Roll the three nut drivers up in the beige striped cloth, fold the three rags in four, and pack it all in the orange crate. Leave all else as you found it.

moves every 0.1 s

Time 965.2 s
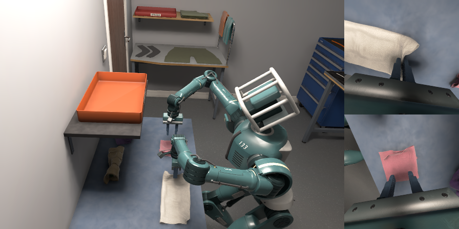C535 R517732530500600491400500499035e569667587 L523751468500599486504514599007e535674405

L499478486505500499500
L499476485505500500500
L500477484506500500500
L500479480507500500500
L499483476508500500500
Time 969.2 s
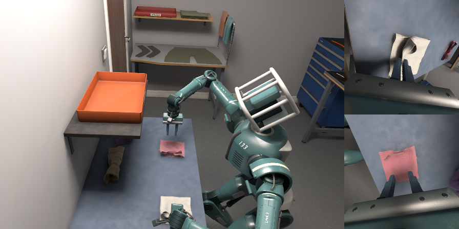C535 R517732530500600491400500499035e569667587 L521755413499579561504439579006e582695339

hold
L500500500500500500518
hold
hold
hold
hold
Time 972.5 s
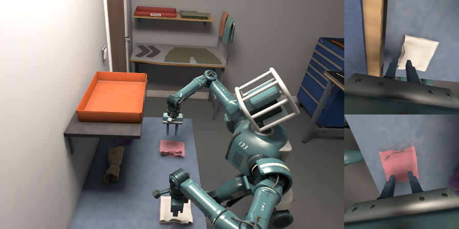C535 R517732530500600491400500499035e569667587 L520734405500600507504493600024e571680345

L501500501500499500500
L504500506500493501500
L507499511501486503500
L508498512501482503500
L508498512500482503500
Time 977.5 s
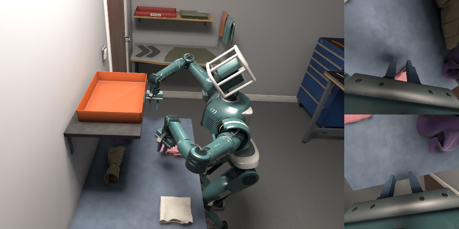C535 R484734595497600493400497499035e541666651 L500734495477597504430481569024e538675421

R466503493502500505500 L466506528504500507500
R466503493502500505500 L465505527504500507500
R466503493502501505500e482497481 L464506525504499507500e481502520
R466503494502501505500e483497480 L463505524505499507500e483502520
R465502495502500506500 L463504524505500507500
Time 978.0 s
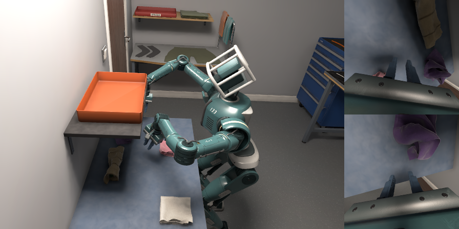C535 R465735591488599497401488499035e530665640 L481737509465593511432467566024e527676432

R465502495502500505500 L461503522504500508500
R468502496502500505500 L463502519504500507500
R481501497 L477501512503500505500
hold
R500499500 L500499500
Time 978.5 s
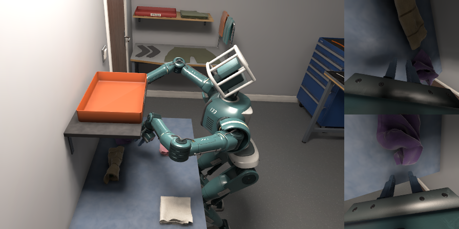C535 R455736590483599500401483499035e524667633 L469738516457589515435458564024e521679439

hold
hold
hold
B500501495
B501502481
B502503464
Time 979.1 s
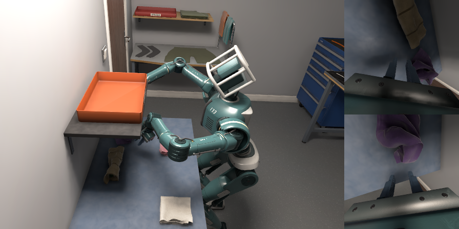C535 R456736593483598500402483501035e526667635 L468738519458589517437458565024e519679441

B502504450
B502505445
B502504450
B502503463
B501502481
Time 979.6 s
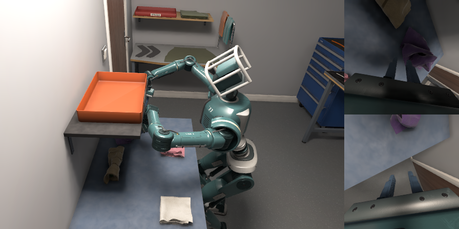C535 R467736616483598503403483519035e544667644 L466738541461589524450458576024e502679454

hold
hold
hold
hold
L495500499500494497500
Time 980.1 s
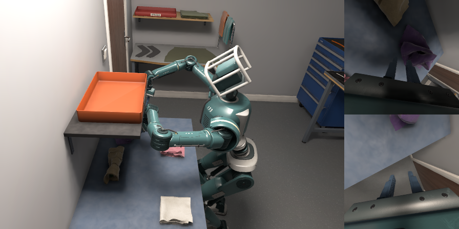C535 R468736616483599503403483520035e545667644 L466738541462589524450458576024e501679455

L489501498501487495503
L487501498501485494500
L488501498501485494500
L488501498500485494500
L488501498500485494500
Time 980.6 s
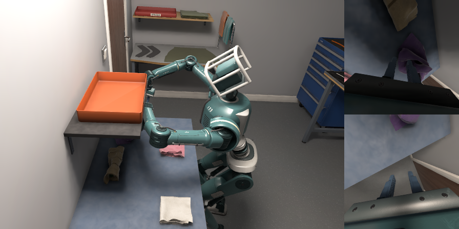C535 R468736616483599503403483520035e545667644 L459738540467593515428464559027e500680460

L488501498501485494500
L488501498501485494500
L488501498501485495503
L488501498501485495504
L488502498501486494500
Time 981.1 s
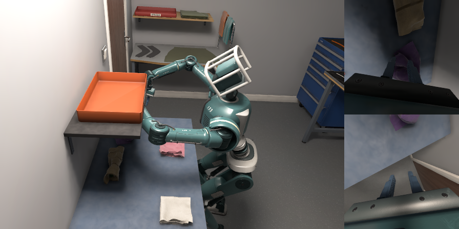C535 R468736616483599503403483520035e545667644 L453739540474596508410473535031e498681467

L488502498500486494500
L488502499500485494500
L489502499501485494500
L489503499501485495500
L489504499501485495503
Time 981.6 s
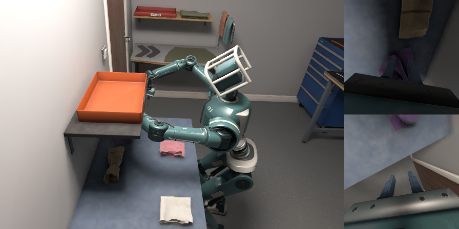C535 R468736616483599503403483520035e545667644 L446740539484599503402484508031e497683475

L489504499500485494500
L489505498500486494503
L490505499501485495500
L490506499501485495500
L491508499501485494500
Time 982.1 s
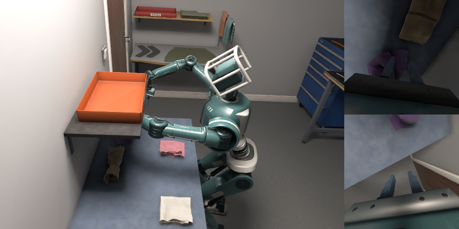C535 R468736616483598503403483520035e545667644 L441743538496600501402496479035e497687485

L491509500500486494500
L493510500500486495500
L495511500501487496503
L496511499501492497500
L497512500500498499500
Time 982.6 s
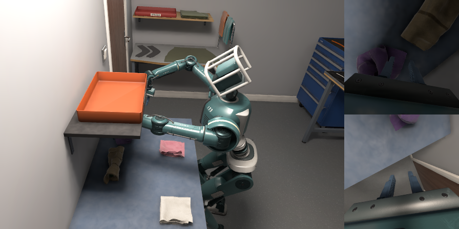C535 R468736616483599503403483520035e545667644 L437749538505600503410506457038e498692498

L497512500
L498512500
L499508500
hold
hold
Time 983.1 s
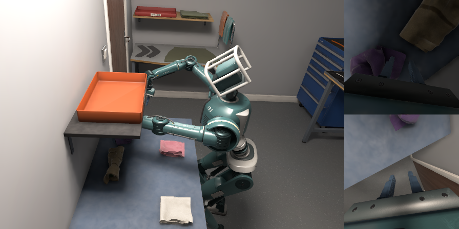C535 R468736616483599503403483520035e545667644 L436754539505600503410506457038e499695501

hold
L502504500
L503509501
L503511501
L503510501
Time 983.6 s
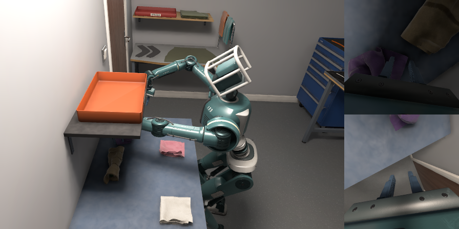C535 R468736616483599503403483520035e545667644 L437757539505600502410506457038e499696499

L502506500
hold
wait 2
L500501500
L500502500
L500502500
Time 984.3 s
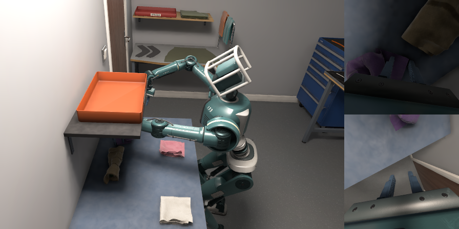C535 R468736616483599503403483520035e545667644 L438759539505600503410506457038e499697498

L500502500
L500502500
L500502500
L500503500
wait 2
L500502501500500500497
L501502501
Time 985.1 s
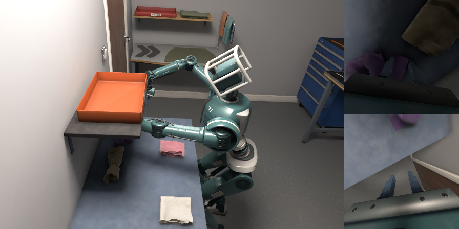C535 R468736616483598503403483520035e545667644 L438759539504600502410505457035e499697498

L503502501500500499495
L503502501
L503502501501500499494
L503502502501500498500
L503502501500500498496
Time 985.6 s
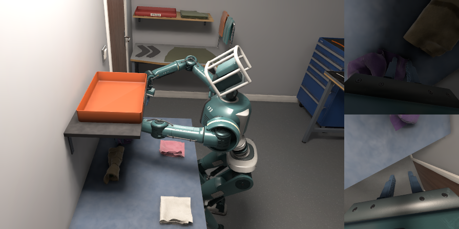C535 R468736616483599503403483520035e545667644 L439759539506600503410507457025e498697497

L504502502
L504502502501500498494
L504502502
L504503502501501498495
L504502502501501497500
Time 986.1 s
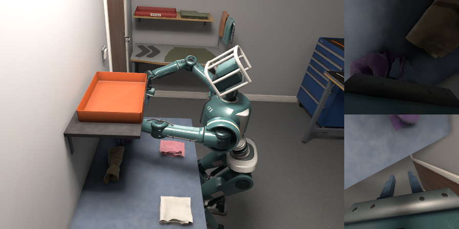C535 R468736616483598503403483520035e545667644 L440759540508600504410509457012e498697497

L504502502502500496494
L505502503502500495494
L505502502502500494500
L504502502502500495500
hold
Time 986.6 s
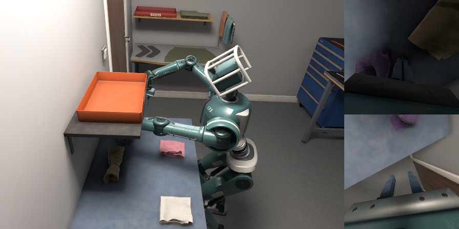C535 R468736616483599503403483520035e545667644 L441759541515599508411517457003e501699505

hold
L502502501
hold
hold
L503493502500505501500
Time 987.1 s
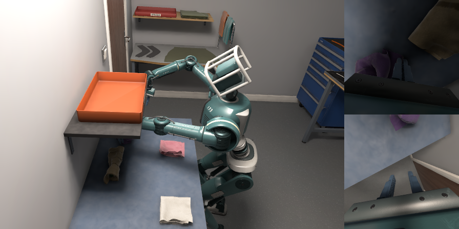C535 R468736616483599503403483520035e545667644 L441759541515598508411517457003e501699506

L505484503499509503500
L506477502499510505500
L509477506499511505500
L511479508499512505500
L513481510499512505500
